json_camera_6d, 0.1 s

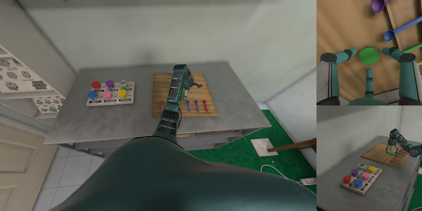R 179 -90 774, 0 54 84, -85 44 -29, 72, tips 0 -44 152, 38 22 152, -38 22 153. Base. Camera 639, 0 -54 -84
{"arm": {"position": [0.179, -0.090, 0.774], "rotation": [0.529, 0.711, -0.462, -0.848, 0.444, -0.288], "gripper": 0.072, "thumb": [0.000, -0.044, 0.152], "index": [0.038, 0.022, 0.152], "middle": [-0.038, 0.022, 0.153]}, "base": [0.000, 0.000, 0.000]}

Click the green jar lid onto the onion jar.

{"arm": {"position": [0.179, -0.085, 0.782], "rotation": [0.528, 0.712, -0.464, -0.849, 0.445, -0.284], "gripper": 0.069, "thumb": [0.000, -0.042, 0.152], "index": [0.036, 0.021, 0.152], "middle": [-0.035, 0.021, 0.153]}, "base": [0.000, 0.000, 0.000]}
